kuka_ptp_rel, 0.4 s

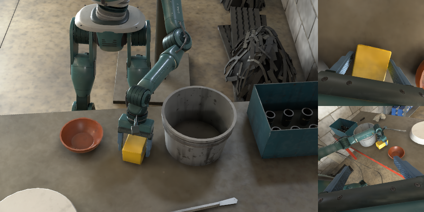R joints 81 60 -20 142 -71 85 37, 290 -132 437, 48 65 -59, 79 -62 -4, 110. L joints 62 12 -55 50 -134 76 14, 657 141 34, 28 -6 -96, -25 -97 -1, 86. Torso joints 446. Camera 1615 193 1257, -69 2 -72, -1 100 4

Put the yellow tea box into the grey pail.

L: PTP_REL {A1 0.04, A2 -0.12, A3 -0.01, A4 -0.20, A5 0.01, A6 -0.06, A7 -0.10}
L: GRIP(52.0)
